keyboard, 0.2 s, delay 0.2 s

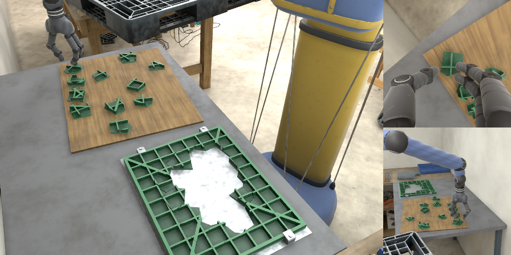R -515 688 1248, 0 100 0, 97 0 -23, 36, tips 0 -30 176, 15 29 178, -15 29 178. Base. Camera 754, 0 65 76, 100 0 0

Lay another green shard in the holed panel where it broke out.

> f1
